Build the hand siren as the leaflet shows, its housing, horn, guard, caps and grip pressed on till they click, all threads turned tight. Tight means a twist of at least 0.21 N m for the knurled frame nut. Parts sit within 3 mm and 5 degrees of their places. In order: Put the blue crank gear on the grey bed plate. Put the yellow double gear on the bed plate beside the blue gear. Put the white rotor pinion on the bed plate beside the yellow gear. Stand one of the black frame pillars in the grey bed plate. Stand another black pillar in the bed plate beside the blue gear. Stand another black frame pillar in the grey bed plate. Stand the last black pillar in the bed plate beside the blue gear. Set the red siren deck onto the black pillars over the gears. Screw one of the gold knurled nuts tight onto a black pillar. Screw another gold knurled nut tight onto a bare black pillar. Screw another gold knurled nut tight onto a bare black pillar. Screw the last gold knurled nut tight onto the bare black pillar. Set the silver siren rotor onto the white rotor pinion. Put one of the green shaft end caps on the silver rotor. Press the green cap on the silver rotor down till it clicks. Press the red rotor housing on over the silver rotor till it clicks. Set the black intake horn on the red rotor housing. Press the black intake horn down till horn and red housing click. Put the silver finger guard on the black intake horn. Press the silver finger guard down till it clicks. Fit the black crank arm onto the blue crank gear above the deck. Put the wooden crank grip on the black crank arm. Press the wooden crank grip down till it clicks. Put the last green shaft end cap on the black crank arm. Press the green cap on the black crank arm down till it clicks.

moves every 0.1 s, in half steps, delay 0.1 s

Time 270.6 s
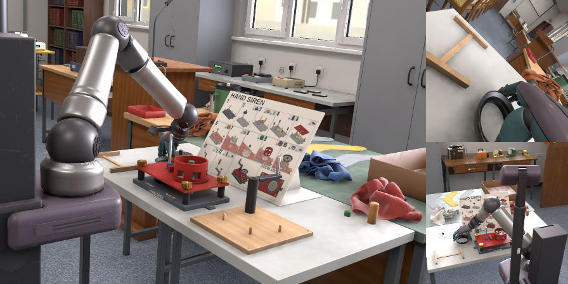C513 R471617666509598518450489586096t514482621i521609623m504606625r487606621l472600605e432512593

hold
R500496498t502518505m500495500
R500486498t502512504i499492503m500497500r501498500
R501470496e491488489
R503450494e488480481
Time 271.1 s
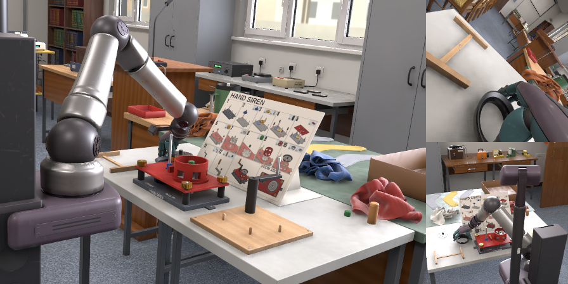C513 R471616666509598518450489586096t516482621i521608623m504606625r487605622l472600605e431511592

R508430487t499513504i499492503m501496501r501497501e486470470
R517416476e491462461
R535410457502502500500t498515505i499491503
R549414437500506500500
R562426420500508500500t498518505i499489503m500495500
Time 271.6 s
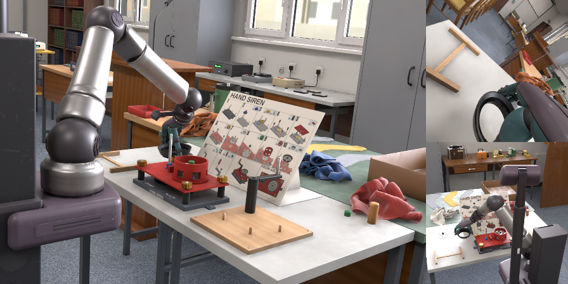C513 R475601662510598519451488586096t515481621i521608623m504606626r487605622l472600605e430503583

R569438411500508500500t500519505r500499500e514466452
R568450401500508500500t501513502i500494501m500495499l501497501e512470454
R562456399500508500500t501498499i501500499m500497500r500497499l501497502e510472454
R539472425500506500500t500496498i501500499m500496500
R519486459t500496498i500500499m500495500r500496500
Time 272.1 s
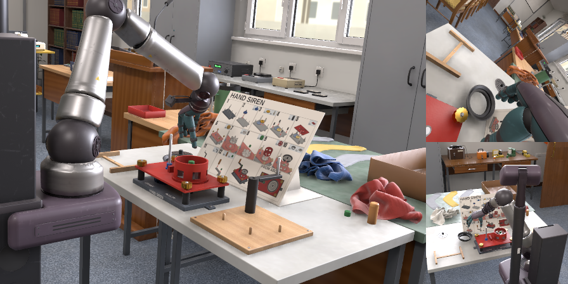C513 R489588642511598519456488589080t515501626i521595626m504598626r488601622l472598606e433495573

Rt500501499i500498499r500495500l500495502
Rt500504500i500496500m500495500r500495500l500495502
Rt500505500i500496500m500495500r500495500l500495502
Rt500505500i500495500m500495500r500495500l500495501
Rt500504500i500496500m500495500r500495500
